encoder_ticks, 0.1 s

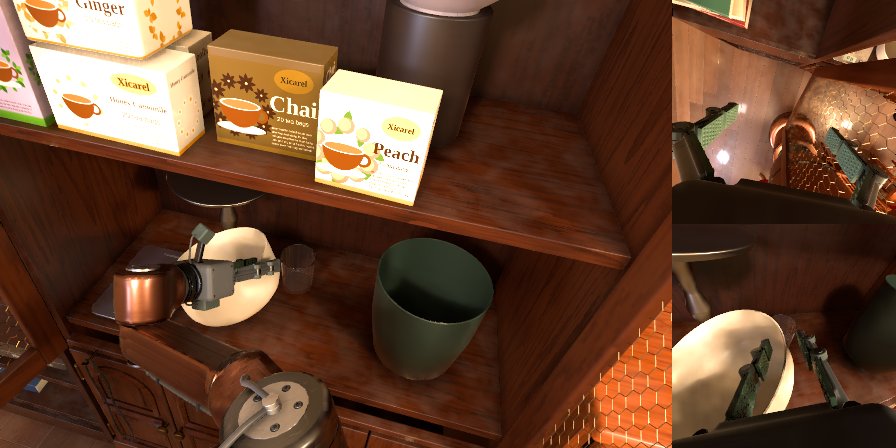R joints 100 65 -98 110 23 -78 -93, 857 -280 158, 81 -34 -48, -16 -91 38, 46. L joints 135 78 -78 87 -62 115 -135, 561 249 449, 0 0 -100, 0 -100 0, 138. Torso joints 123. Camera 292 -523 798, 75 13 -65, 24 -97 8
3187,2788,935,3299,2313,1166,994,46,3586,2935,1161,3033,1343,3362,507,138,123

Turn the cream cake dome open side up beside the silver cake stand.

3188,2788,935,3299,2314,1166,993,6,3586,2935,1160,3033,1343,3361,507,138,123
